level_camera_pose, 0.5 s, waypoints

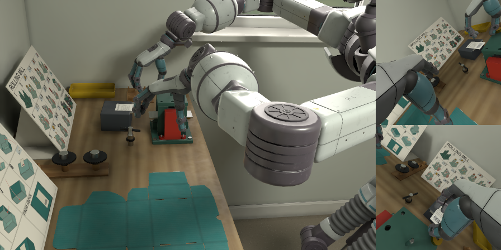R -116 583 1395, -3 100 -2, -95 -4 -32, 44, tips 27 26 153, 34 90 154, 9 90 154. L -52 557 1090, -12 99 5, 92 13 -36, 119, tips 21 13 152, 34 -129 154, 9 -130 155. Base. Camera 758, 2 47 88, 100 -5 0
R471646599497600498405496468044t500500500i500500500m500500500 L487639523488599505592513464119t500500500i500500500m500500500 B500500500

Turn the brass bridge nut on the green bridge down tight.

R471646607497600498405496468045t491500500 Lt500500501i500499500
